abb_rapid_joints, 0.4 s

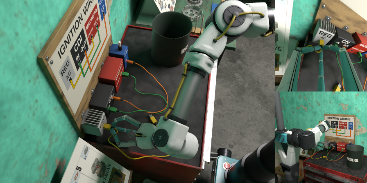R joints 93 -15 -119 71 -135 80 25, 657 161 62, 82 -19 -54, -23 -97 0, 5, tips 0 -8 200, 8 5 200, -8 5 200. Torso joints 489. Camera 458 484 857, 17 -53 -83, -96 -29 -1
MoveAbsJ [92.9,-14.7,-118.7,70.7,-134.7,79.7,24.9], vmax, fine, tool0;
g_MoveTo 5.0;
Set_thumb [0.0,-8.5,199.5];
Set_index [7.6,5.3,199.8];
Set_middle [-7.7,4.7,199.7];
Set_torso [489.1];

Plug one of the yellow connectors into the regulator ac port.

MoveAbsJ [92.2,-14.5,-119.1,67.4,-135.7,77.9,23.5], vmax, fine, tool0;
g_MoveTo 16.6;
Set_thumb [0.0,-20.7,200.7];
Set_index [16.8,5.2,199.7];
Set_middle [-7.2,4.4,199.5];
